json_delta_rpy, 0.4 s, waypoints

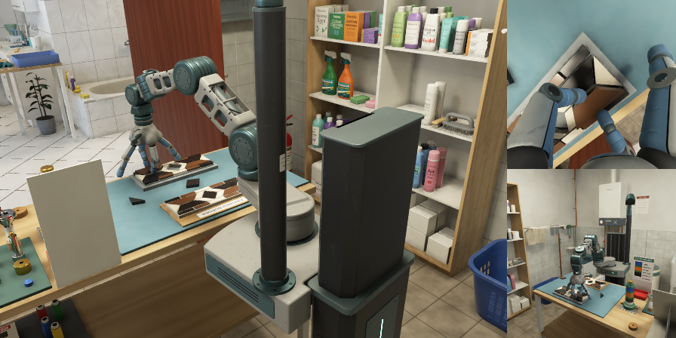R 701 17 905, 0 0 -100, 99 -11 0, 29, tips 0 -24 158, 109 0 150, 0 24 157, -108 0 150. Base. Camera -563 653 1510, 68 -60 -42, -67 -74 -3

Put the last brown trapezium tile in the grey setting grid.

{"arm": {"position": {"x": -0.5, "y": 0.1, "z": 0.0}, "grip": 0.17, "thumb": {"thumb_x": 0.0, "thumb_y": -1.0, "thumb_z": 0.0}, "index": {"index_x": -0.4, "index_y": 0.0, "index_z": 0.2}, "middle": {"middle_x": 0.0, "middle_y": -1.0, "middle_z": 0.0}, "ring": {"ring_x": -1.0, "ring_y": 0.0, "ring_z": -0.4}}}
